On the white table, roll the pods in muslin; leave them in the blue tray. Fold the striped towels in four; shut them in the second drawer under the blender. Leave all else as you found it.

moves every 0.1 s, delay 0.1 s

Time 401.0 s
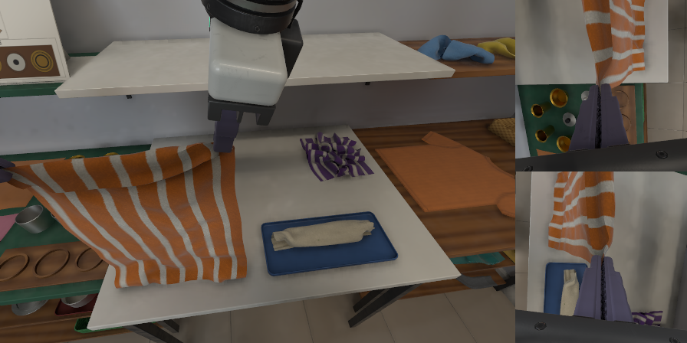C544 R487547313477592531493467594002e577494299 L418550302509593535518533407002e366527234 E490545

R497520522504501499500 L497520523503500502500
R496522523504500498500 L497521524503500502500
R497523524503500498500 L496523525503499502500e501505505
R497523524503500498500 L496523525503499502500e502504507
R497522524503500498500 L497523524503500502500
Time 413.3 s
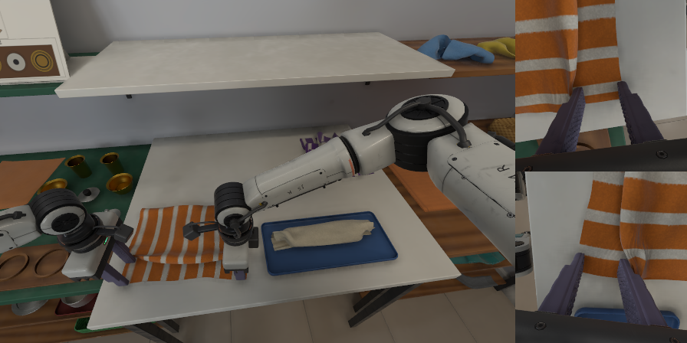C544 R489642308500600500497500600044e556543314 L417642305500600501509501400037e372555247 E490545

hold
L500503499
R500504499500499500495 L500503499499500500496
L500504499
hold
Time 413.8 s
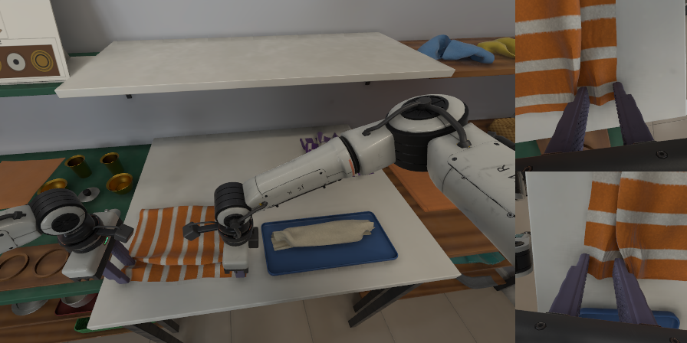C544 R489642308500600500497500600032e557543314 L417642305500600500509500400032e373555247 E490545

R501503499
R501503499500500500494 L500504498500500500493
R501504499
hold
hold
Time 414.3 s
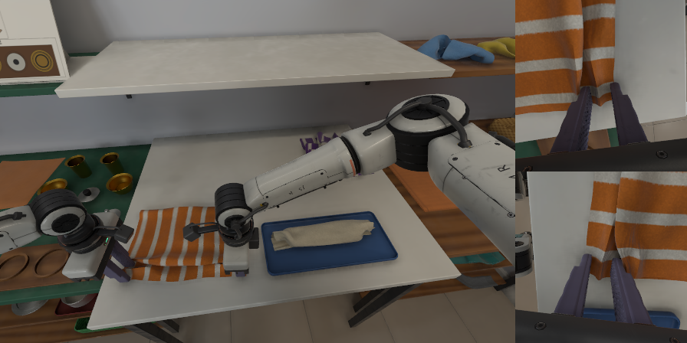C544 R489642307499600501497499600026e557543314 L417642305500600501509501400025e372555247 E490545

R501504499499500499495 L499504498499500500496
hold
R500504499500500500500
hold
R501504499500500500494 L500504498500500500493
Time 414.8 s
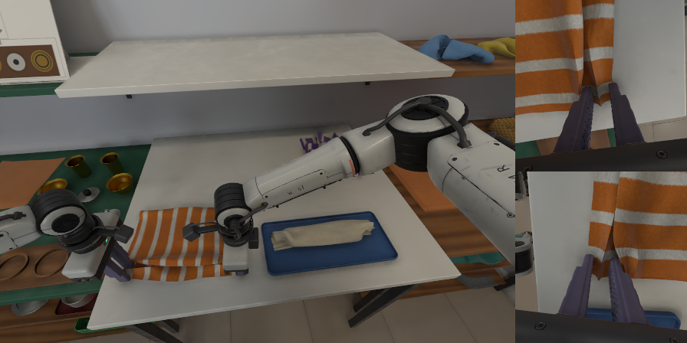C544 R489642307500600500497500600021e556543314 L417642304500600500509500400021e372555247 E490545

hold
R501504499
L499504498499500500500
R501505499500500499495 L499504498499500500496
hold
R501504499499500500500 L500504498
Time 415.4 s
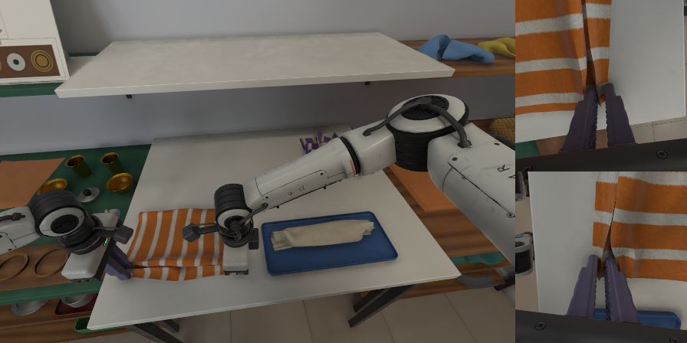C544 R489642307500600501497499600011e556543314 L417642304500600501509501400011e372555247 E490545

hold
R501504499500500500496 L500504498499500500496
hold
R501504499500500499504 L500504498499500500503
hold
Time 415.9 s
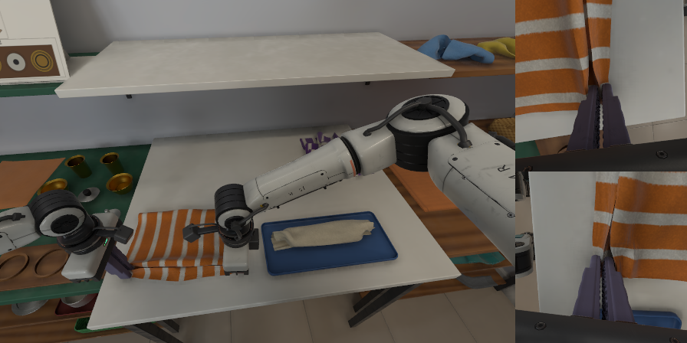C544 R489642307499600501497499600004e557543314 L417642304500600501509501400005e372555247 E490545

R501504499499500500495 L499504497499500500495
hold
R501504498
L500504498
hold
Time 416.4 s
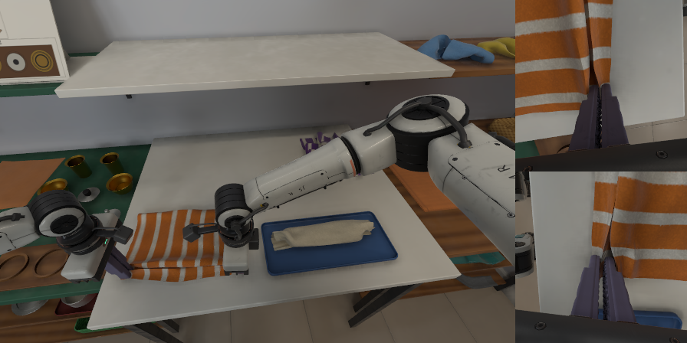C544 R489642307499600500497500600006e557543314 L417642304500600501509500400003e372555246 E490545

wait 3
R501505499
L500505498
R501504499
L500504498
hold
hold
R500498501501499500500 L500497498501500500500
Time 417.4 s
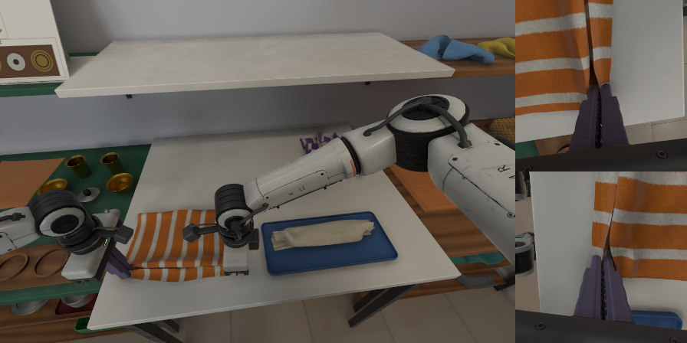C544 R489642307499600500497500600002e557543314 L417642304500600500509500400003e372555247 E490545

R500491502503499500500 L500490499502500500500
R499484503504499500500 L500484501503500501500
R498481504503498500500 L500481501504499501500
R498479505503498500500 L499479502504499500500
R498478505504498500500 L500477502504499500500
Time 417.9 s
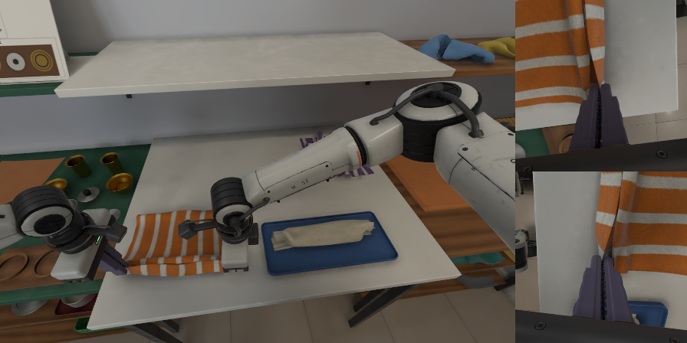C544 R488635308499600505494495600002e557538314 L417635304499600506510506401003e371552244 E490545

R499476504505499500500 L500476501505499500500
R499474505505499501500 L500474501505499500500
R499473506505498502500 L500473501505499499500
R499473506506498502500 L501472502506499499500
R498471506506499502500 L501471502506499499500
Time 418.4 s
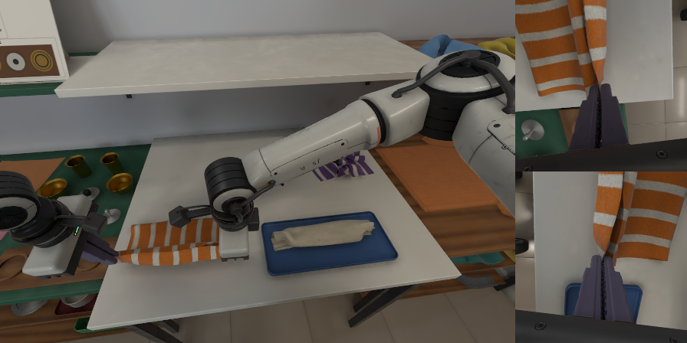C544 R488619311496599516491484598002e560527313 L417619304500599517512517402003e367546237 E490545

R498470506506499502500e505477497 L500470502506499499500
R499469505506498503500 L500469501507499499500
R499467504506498503500 L500467501507499500500
R500466502506498502500 L500466501506499500500
R500465501506499502500 L501465500505499499500
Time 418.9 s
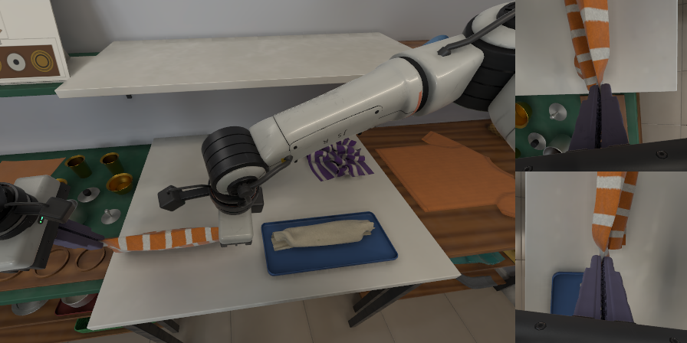C544 R487603314491596526489473596002e563518312 L417602305500596528514528405003e365542232 E490545

R500463499504500502500 L500464498504499498500
R500462497502500502500 L501463496503500498500
R500462496502500502500e505492496 L501463494502500499500e499487494
R501462494502500502500e507479491 L501462492502500499500
R502462493502500502500 L501463491502500498500
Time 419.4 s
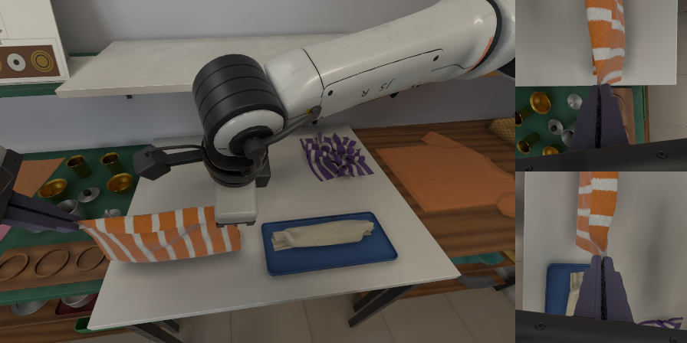C544 R487582312487594532490467594002e568509309 L418582303503594535515534407003e364536228 E490545

R501462492502500502500 L501464491502500498500
R500465493 L501465492
R500466494500500502500 L501466493500500499500
R501467493499500502500 L501468493499500498500
R502469492498500502500 L502469492498500497500
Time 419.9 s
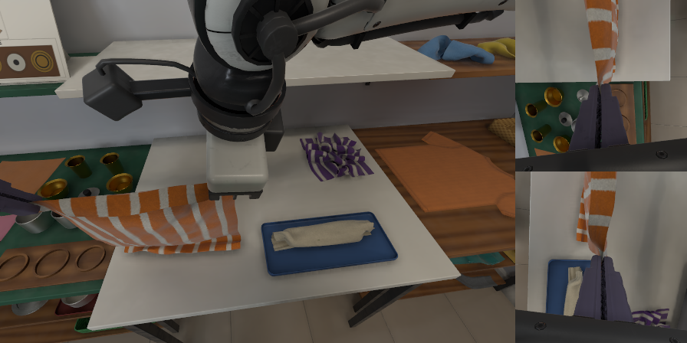C545 R488562308483592534491464593002e572498303 L418562298506593537516536408003e364531227 E490545

R500471492497500502500 L501471492498500498500
R500472493497500502500 L501472493498500498500
R501474493497500502500 L501474493498500498500
R501476493498499502500e505491492 L501476493498500498500
R501478493498499501500 L501478493
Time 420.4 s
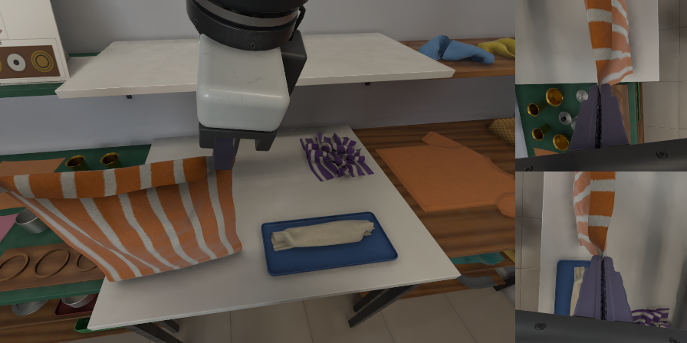C544 R488546304479593529492469595002e575494300 L419546294510594533518531407003e366527231 E490545

R501480493498500501500 L501480494499500499500e502490504
R501482494 L501482495498500498500
R500485495499500501500 L501485495
R500492497 L500491497e501495500
Le500497497
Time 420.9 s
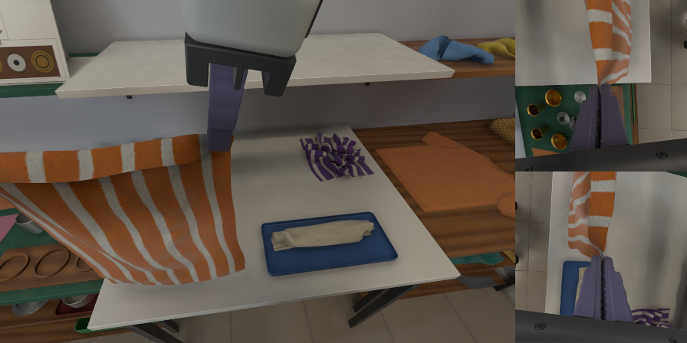C544 R489536300477594526493472596002e576490297 L419536290512594531518529406003e367522235 E490545

hold
hold
hold
hold
R500500500
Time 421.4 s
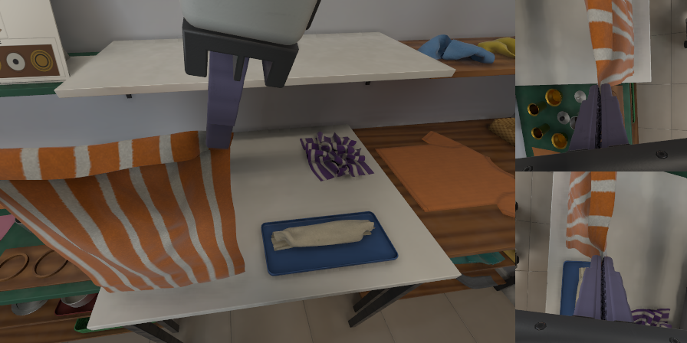C544 R489535300477594526492472596002e576489296 L419535290512594531518529406003e367521234 E490545

hold
hold
hold
hold
hold
